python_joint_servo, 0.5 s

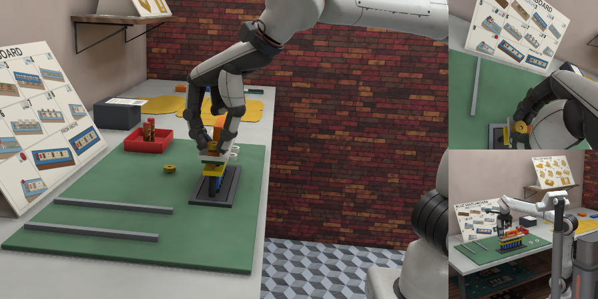R joints -23 -10 96 -55 85 32, 543 103 130, 1 1 -100, 86 -50 1, 20, tips 23 46 176, 33 85 177, 10 90 179, -14 61 80, -31 60 72. Torso joints 196. Base. Camera 439 895 368, 10 -95 -30, -99 -12 4
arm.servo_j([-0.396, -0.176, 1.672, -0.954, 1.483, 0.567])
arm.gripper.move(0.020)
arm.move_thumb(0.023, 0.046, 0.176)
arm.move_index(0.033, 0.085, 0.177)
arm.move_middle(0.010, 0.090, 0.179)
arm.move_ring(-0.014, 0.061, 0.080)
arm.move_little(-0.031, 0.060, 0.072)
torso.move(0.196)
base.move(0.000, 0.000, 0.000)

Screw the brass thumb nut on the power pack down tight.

arm.servo_j([-0.210, -0.245, 1.733, -0.451, 1.200, -0.105])
arm.gripper.move(0.029)
arm.move_thumb(0.018, 0.040, 0.177)
arm.move_index(0.033, 0.089, 0.177)
arm.move_middle(0.010, 0.094, 0.179)
arm.move_ring(-0.014, 0.062, 0.079)
